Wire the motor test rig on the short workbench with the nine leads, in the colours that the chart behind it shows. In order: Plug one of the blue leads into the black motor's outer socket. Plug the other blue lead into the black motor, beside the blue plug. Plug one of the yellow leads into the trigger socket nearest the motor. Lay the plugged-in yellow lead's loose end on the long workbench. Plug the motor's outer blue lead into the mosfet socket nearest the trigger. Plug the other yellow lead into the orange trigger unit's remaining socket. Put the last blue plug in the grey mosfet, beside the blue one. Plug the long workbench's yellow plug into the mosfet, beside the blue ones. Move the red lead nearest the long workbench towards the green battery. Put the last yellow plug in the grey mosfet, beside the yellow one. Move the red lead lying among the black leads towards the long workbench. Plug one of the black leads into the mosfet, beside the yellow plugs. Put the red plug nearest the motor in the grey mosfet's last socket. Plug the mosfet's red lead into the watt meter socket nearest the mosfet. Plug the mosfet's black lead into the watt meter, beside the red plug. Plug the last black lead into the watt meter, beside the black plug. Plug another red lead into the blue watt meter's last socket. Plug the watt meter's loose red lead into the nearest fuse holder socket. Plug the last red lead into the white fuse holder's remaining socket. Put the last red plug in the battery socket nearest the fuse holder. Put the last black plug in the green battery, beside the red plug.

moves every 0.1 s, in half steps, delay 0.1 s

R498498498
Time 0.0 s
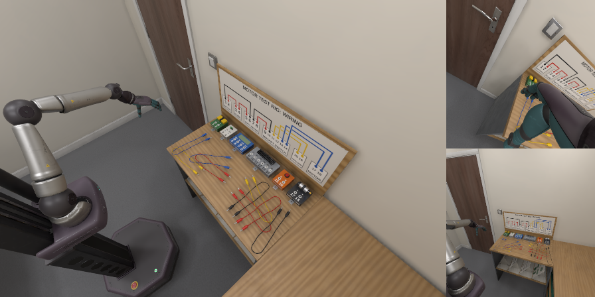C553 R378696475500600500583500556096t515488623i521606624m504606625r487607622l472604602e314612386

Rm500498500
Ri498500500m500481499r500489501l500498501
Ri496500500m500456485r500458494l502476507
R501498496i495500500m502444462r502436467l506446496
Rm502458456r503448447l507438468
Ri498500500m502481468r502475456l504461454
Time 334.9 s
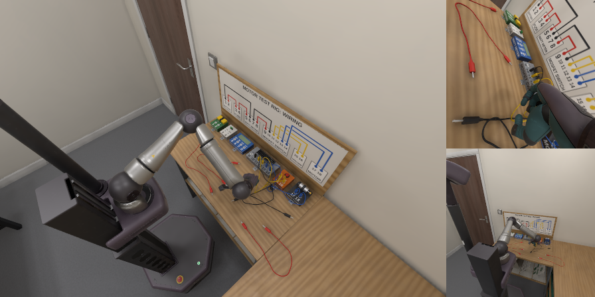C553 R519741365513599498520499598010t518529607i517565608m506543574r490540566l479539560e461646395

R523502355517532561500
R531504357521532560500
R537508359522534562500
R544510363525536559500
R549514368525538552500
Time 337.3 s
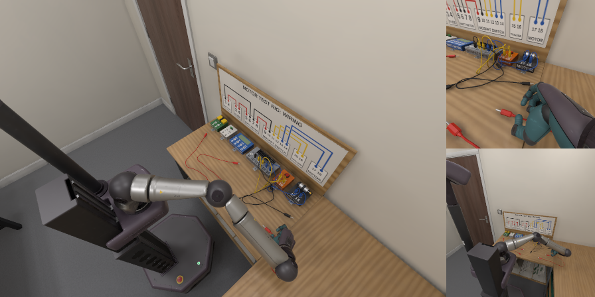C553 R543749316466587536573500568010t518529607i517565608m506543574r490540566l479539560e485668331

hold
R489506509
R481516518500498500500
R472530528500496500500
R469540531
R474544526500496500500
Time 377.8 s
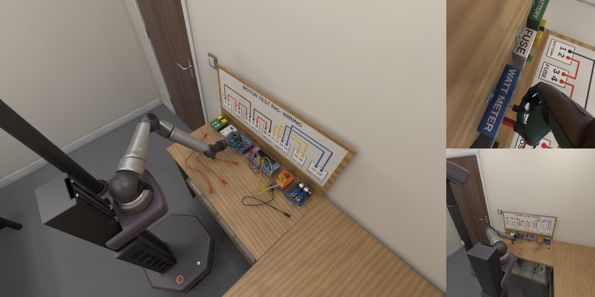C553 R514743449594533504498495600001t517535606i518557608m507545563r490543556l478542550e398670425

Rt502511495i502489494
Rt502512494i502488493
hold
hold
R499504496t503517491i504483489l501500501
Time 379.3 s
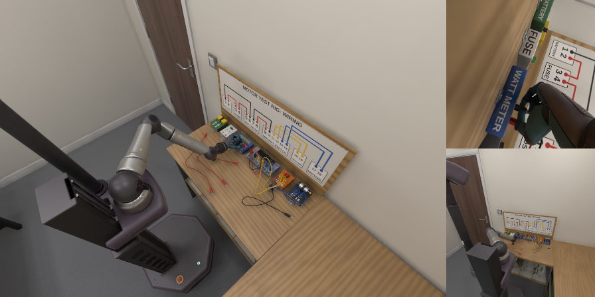C553 R514746448594533504498494600000t516537604i518558609m507545563r490543556l478542551e399673425

hold
R498514485
hold
Rt505518488
hold
R499508487
R500500492
R502496494
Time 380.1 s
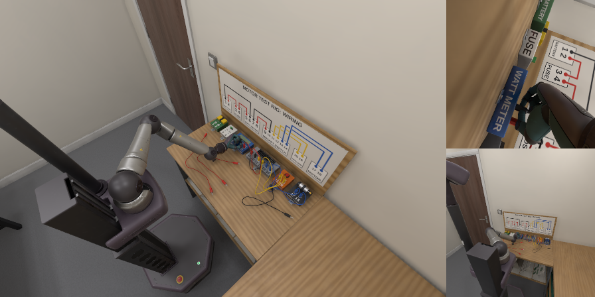C553 R514746448594533504498494600000t516538604i518559609m507545563r490543556l478542551e399673425

R501494496
R501494496
hold
hold
Rt502515491i504482489
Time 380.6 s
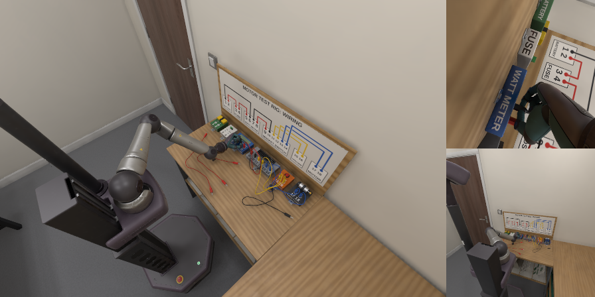C553 R514746448594533503498495600000t517538605i518559609m507545563r490543556l478542551e399672425

Rt500505497i501493497
Rt500499500i500501500
Rt500497500i500503500
Rt500495500i500504499
Rt500491501i499508498m500499505r500499502l500498502
Rt500492502i499508498m500499506r500498506l500499502
Rt500495501i499505499m500500506r500499504l501498506
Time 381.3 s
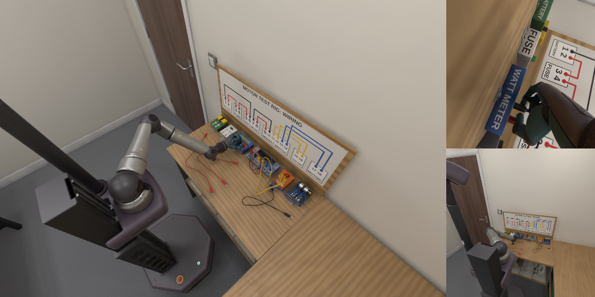C553 R514745447594533503498495600012t517529606i517567608m507544567r490542558l478541553e399672425

R498498499i500501500m499500506r500499503l500499503
R492496498i500498500m499499505r500500502
R485492496502502501500l500500502
R469486485501508504500r500500502
R457480469501518511500m500500501r500500502
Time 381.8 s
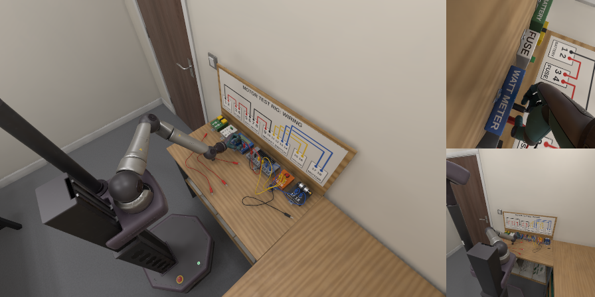C553 R512745447594534502499495600013t517527606i517568607m506543573r490541563l478540557e397670425

R447478442503538519500r500500502l500500502e440430498
R445478414504554530500r500500502e439412494
R449482393508568538500e447406490
R455482378512574541500l501500501e464404486
R466484368516578540500r500499501e483410485
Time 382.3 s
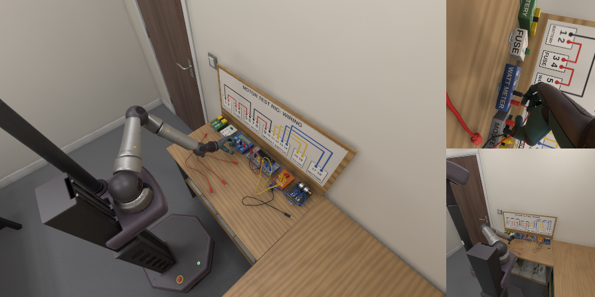C553 R502741430581551473534494594013t517527606i517568607m506543574r490541565l478540559e387654424

R474486362520580541500e504418485
R485488359525580538500e525426486
R494490355528580535500e547430486
R505490354531580531500
R513492354534580528500
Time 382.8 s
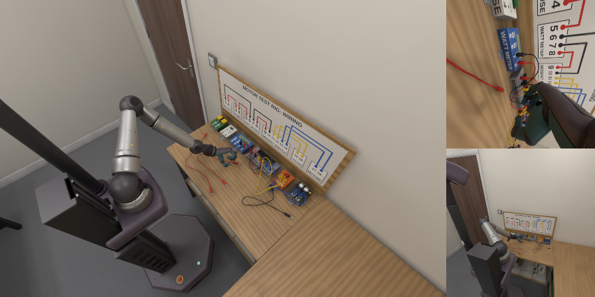C553 R497740402543575450579496561013t517527606i517568607m506543574r490540566l479540560e394638421

R523494357537580523500
R530496359540580519500
R538496361542578514500
R546498363543578510500
R551500369543578503500
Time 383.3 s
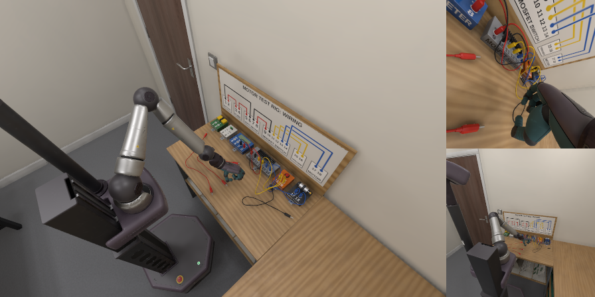C553 R502740374506591460599497510013t517527606i517568607m506543574r490540566l479540560e420625412

R557502375544578500500
R563504383543578493500
R568504388542578489500
R574506396540576484500
R578508405537576479500
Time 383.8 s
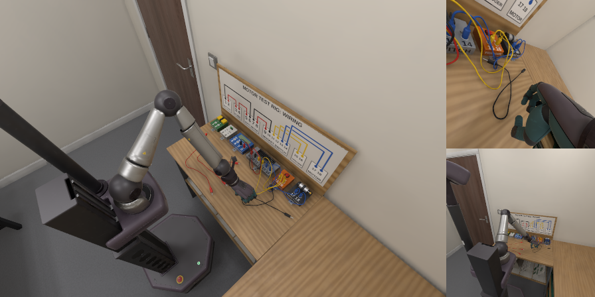C553 R515741353496599489590499456013t517527606i517568607m506543574r490540566l479540560e444621398

R583510417536576475500
R584512428533576472500
R587514441529574469500
R587516453525572468500
R585516469520568466500
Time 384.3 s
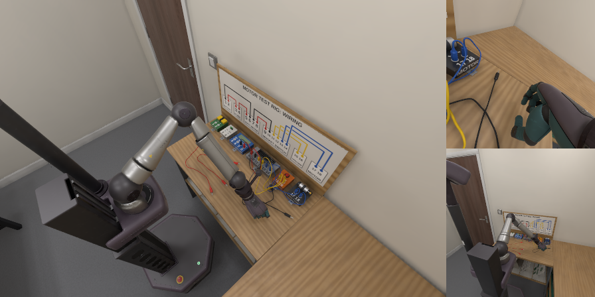C553 R532744339515598509556499417013t517527606i517568607m506543574r490540566l479540560e454639400

R582514479515564467500
R577514490513560468500
R573514497508556469500
R569516506506552471500
R561516511504546472500
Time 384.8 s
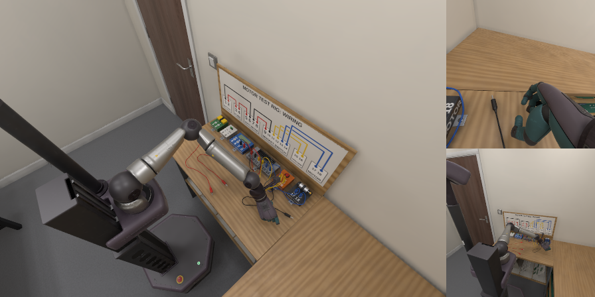C553 R549747337539592506517499401013t517527606i517568607m506543574r490540566l479540560e452671406

R549512511502538478500
R533508507502526484500
R520504503501516490500
hold
hold
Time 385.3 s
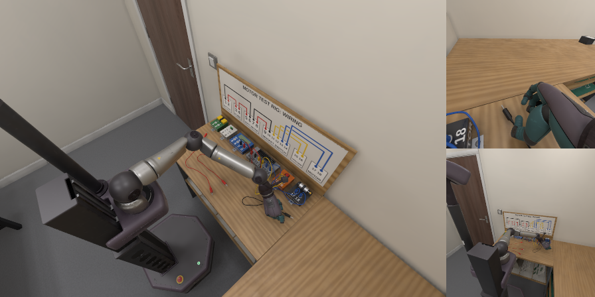C553 R557749338549587499499500400013t517527606i517568607m506543574r490540566l479540560e452683404

hold
hold
R506504500502508501500t500501500i500499500
R514510502502518501500t500504499i500496499m500500499r500500499l500500499
R528518504502532501500t500502500i500497500m500500501r500501500l500499500
R538526504500542500500t501505499i501495498m500500499r500500499l500500499
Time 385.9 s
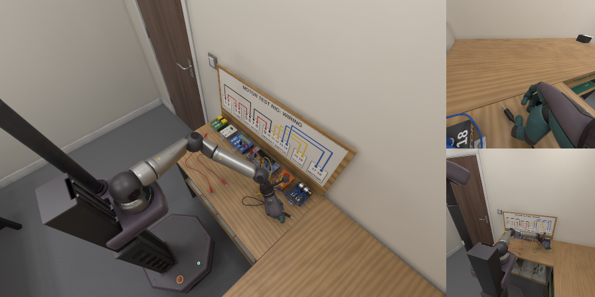C553 R558750339549587497493500400010t517529606i517566607m506543573r490540566l479540559e454686402

R539532502500542500500t500499501i500500501m500500501r500500501l500500501
R531538500498536499500t501503499i501496499m500501499r500500499l500500499
R517538498t500497501i500501501m500501501r500500501l500500501e533532449
R506534500500512500500t500499500
R500526500m500500501
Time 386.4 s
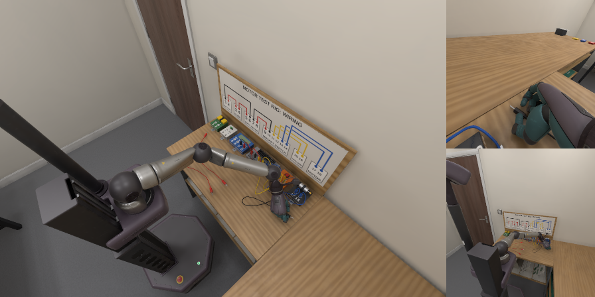C553 R565756339547587484469499405008t518530606i518563607m506544574r490540566l478539559e462693390

R498516499
hold
R498504499
hold
hold
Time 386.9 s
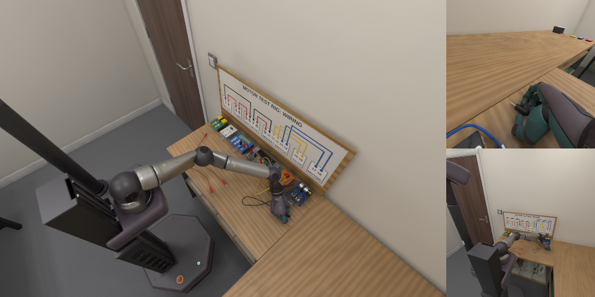C553 R565759339547587484468500405009t518529606i518564608m506544574r490540566l478539560e463694389

hold
hold
Rt500500501i499500500
R498500499
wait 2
Rt500502500i500498500
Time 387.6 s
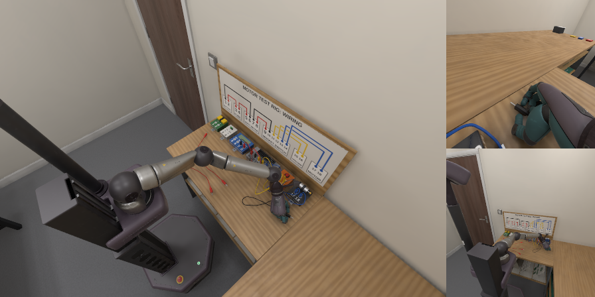C553 R565759339547587484468500405009t518530606i518564608m506544574r490540566l478539560e463694389

Rt500505500i501495500
hold
Ri500495500
Ri500495500
Rt499499499i500498499r500500499l501500499
Rt500503498i501495498m500500498r500500497l501500497
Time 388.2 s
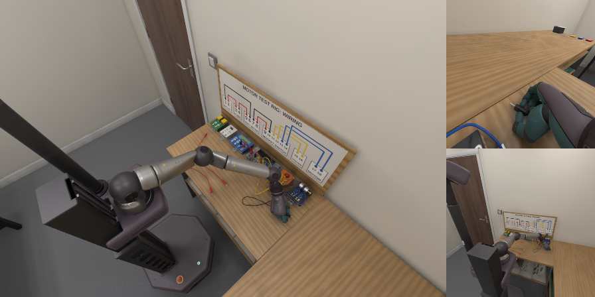C553 R565759339547587484468500405003t518534607i518559608m506543574r490540566l478539560e463694389

R500502500t500507496i501492496m500500497
Rm500500497r500500497
R498494499t500505498i501495498m500500497r500500497l501500497
R498486499t501505498i501494497m500500497r500500497
R498472499m500500497r500500497
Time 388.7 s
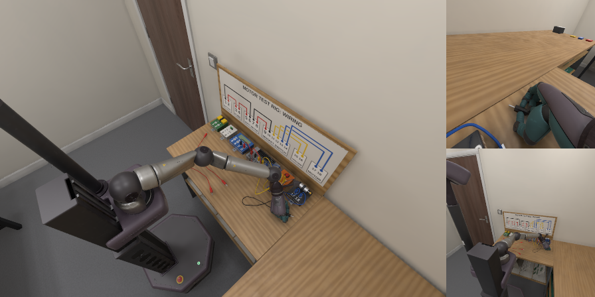C553 R565759339547587484468500405001t517535605i518558607m506544570r490540562l479539556e463693389

R498460499t501503499i501496498m500500497r500500497l500500498
R499460498t500502500m500500497l500500498
R499472498m500500497r500501498l500501498
R499484498m500501498
Ri500497499r499502499
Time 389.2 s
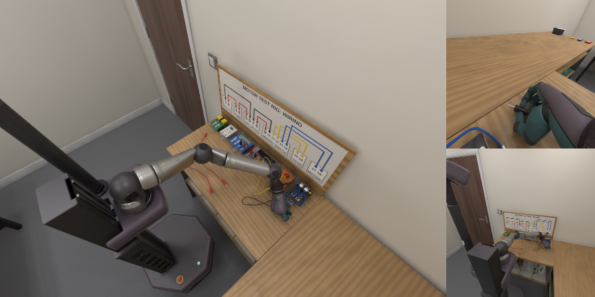C553 R565753339547587484468500405002t517534606i519558608m506544565r491540558l479540553e462690391

hold
hold
hold
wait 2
R499494481502498507500t501504498i501496498
R499488458505498514500t501505497i501495497r500501499l500501499
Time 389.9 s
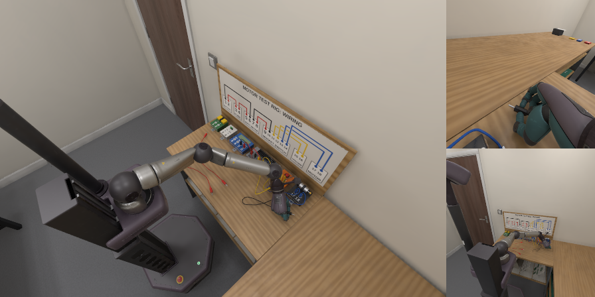C553 R565753339547587484468500405002t517534606i518558608m506544565r490541558l479540553e463690391

R498478423509496527500m500500499
R499472396512496539500t501506498i501494498e564456426
R499466375514494547500i501494498m500501498r500501499e576452398
R499464367515494550500l500500499e579458372
R497462367516494548500i501494497r500501499
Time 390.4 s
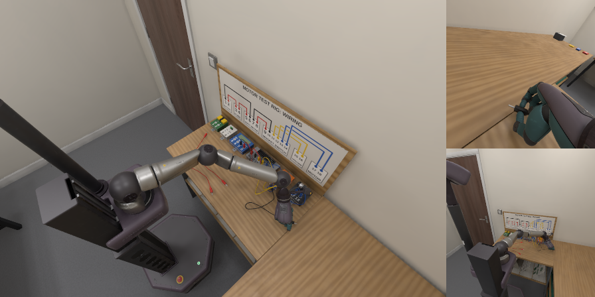C553 R564749322526596491471499404002t518535606i518558608m506545563r490543557l478541552e474681377

R495462368514494545500
R489464373511494534500
R483462379508492523500
R475462385503492511500
R472460391501492504500
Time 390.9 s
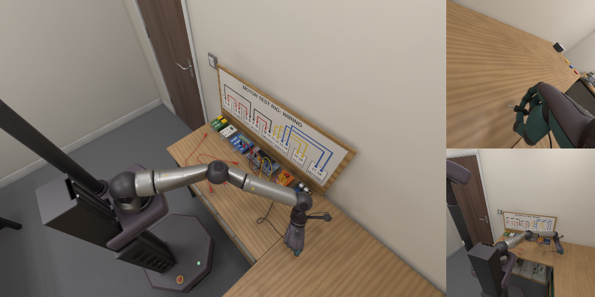C553 R562742297501600500475500403002t518535606i518558608m506545563r490543556l478541551e483675354

R470460390499492502500
R468462390500492500500
R469462392500492500500e507484469
R468462392498492499500
R468462396498492499500
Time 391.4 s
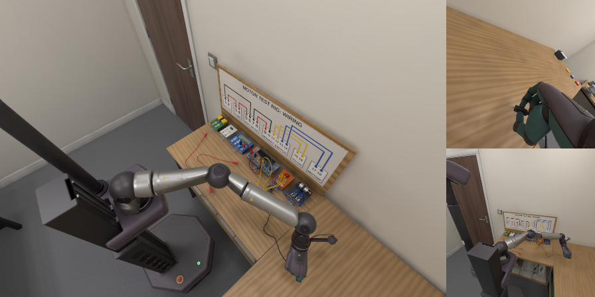C553 R556735275499600501481501402002t518535606i518558608m506545563r490543556l478541551e484671348

R465462399
R463464407500494500500
R461468415
R459468422500496500500
R459470424498496499500
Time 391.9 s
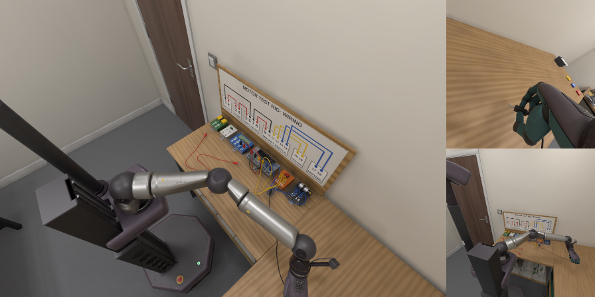C553 R550728256499600501485500401002t518535606i518558608m506545563r490543556l478541551e485666341

R458470426e502482471
R457470424e501488467
R456470426500496500500
R456470426
R458470426500496500500
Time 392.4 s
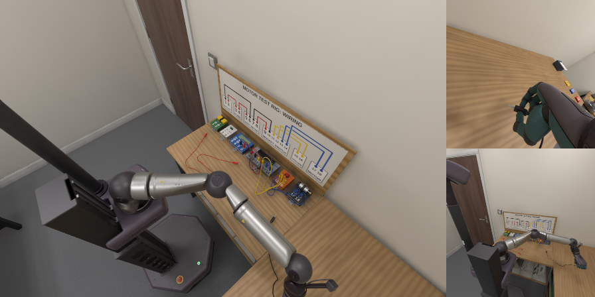C553 R542722241499600500487500401002t518535606i518558608m506545563r490543556l478541551e485662335

R459470429
R464474440
R473482455500498500500
R483488472
hold
